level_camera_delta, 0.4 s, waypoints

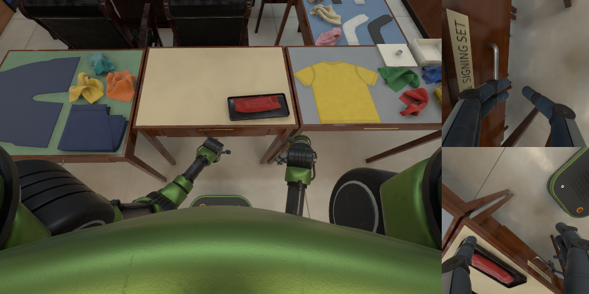R 300 756 284, 0 97 25, -64 20 -75, 126, tips 0 -74 146, 12 73 146, -12 74 146. L -36 952 377, -1 76 65, 0 65 -76, 20, tips 0 20 146, 12 -18 147, -12 -18 147. Base. Head 0 69. Camera 1638, 0 93 36, 100 0 0

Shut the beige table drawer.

Rt500500500i500501500m500500500 L479477462501500500521t500512500i500487500m500486500 B500500500
